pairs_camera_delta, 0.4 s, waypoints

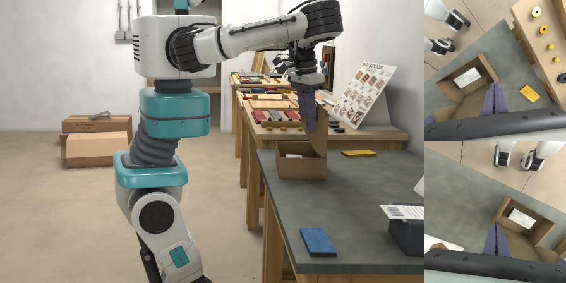R 302 -46 1351, 15 95 27, -26 -22 94, 2. L 329 -103 1588, 14 98 16, 46 -21 86, 2. Base. Camera 1225, 0 -97 -23

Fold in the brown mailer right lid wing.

R: position x=-2 y=-4 z=+17 rotation rx=-0.1 ry=+17.3 rz=+4.4 grip=-1 | L: position x=-7 y=+5 z=-16 rotation rx=+0.1 ry=-17.4 rz=-3.9 grip=-2
